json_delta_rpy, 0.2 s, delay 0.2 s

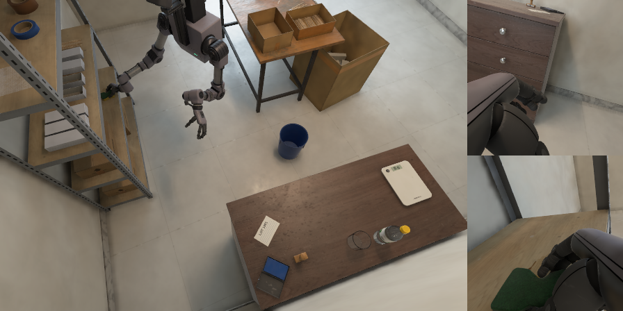R 551 -546 524, 71 -33 -62, -38 -92 5, 40, tips 15 17 125, 23 71 125, 5 72 127, -11 40 64, -27 38 59. L 448 361 765, 71 -6 -70, -4 -100 5, 96, tips 15 12 123, 26 -105 124, 5 -106 125, -16 -106 122, -40 -102 103. Base. Camera 910 1118 2093, -34 -31 -89, -66 76 -1

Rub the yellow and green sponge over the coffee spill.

{"right": {"position": {"x": -9.4, "y": -25.1, "z": -0.1}, "grip": 0.26}}
